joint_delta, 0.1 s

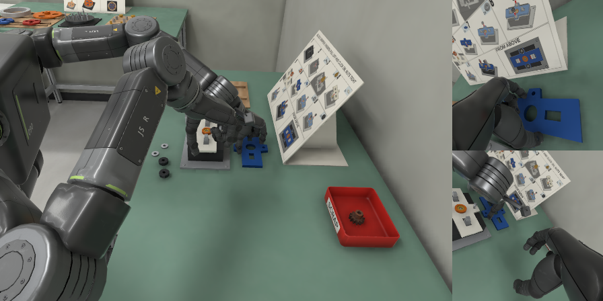R joints 95 56 -61 117 76 -88 41, 482 -210 187, 0 0 -100, 96 28 0, 56, tips 15 12 125, 24 82 125, 6 82 125, -10 40 66, -21 39 59. L joints 103 1 -109 62 66 -72 89, 646 -17 14, 0 0 -100, -94 -33 0, 45, tips 15 -7 125, 15 -90 126, 6 -44 69, -10 -40 61, -21 -40 55. Torso joints 213. Base. Camera 378 -688 557, 22 76 -62, 97 -24 4

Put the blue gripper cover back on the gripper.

R500500500500500500500501t500500500i500500500m500500500r500500500l500500500 L500500500500501500500485t501488500i501512500m500500498r500500497l500500499 B500500500
